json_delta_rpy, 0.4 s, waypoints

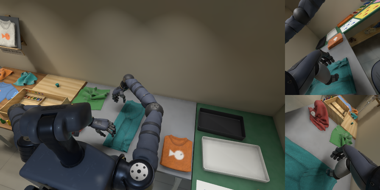R 605 89 133, 0 -14 -99, -1 99 -14, 42, tips 15 18 125, 21 75 125, 4 75 126, -13 76 122, -27 78 109. L 330 60 125, 5 -26 -97, -18 95 -26, 42, tips 15 -19 124, 21 -75 125, 4 -76 125, -13 -76 122, -27 -78 110. Base. Camera -108 -300 1020, 66 20 -72, 28 -96 -2

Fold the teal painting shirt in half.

{"right": {"position": {"x": -45.5, "y": -105.7, "z": -10.4}, "rotation": {"roll": 8.0, "pitch": 3.1, "yaw": -20.3}, "thumb": {"thumb_x": 0.2, "thumb_y": 0.2, "thumb_z": 0.0}, "index": {"index_x": 0.0, "index_y": -0.1, "index_z": 0.0}, "middle": {"middle_x": 0.0, "middle_y": -0.3, "middle_z": 0.0}, "ring": {"ring_x": 0.0, "ring_y": 0.1, "ring_z": 0.0}, "little": {"little_x": 0.1, "little_y": 0.2, "little_z": 0.0}}, "left": {"position": {"x": 3.7, "y": 20.4, "z": -21.4}, "rotation": {"roll": 4.6, "pitch": 4.0, "yaw": 16.5}, "thumb": {"thumb_x": 0.1, "thumb_y": 0.3, "thumb_z": 0.0}, "middle": {"middle_x": 0.0, "middle_y": 0.4, "middle_z": -0.3}, "ring": {"ring_x": 0.0, "ring_y": 0.6, "ring_z": 0.0}, "little": {"little_x": 0.0, "little_y": -0.2, "little_z": 0.0}}, "base": {"forward": -0.1, "left": 0.0, "turn_left": 0.0}}
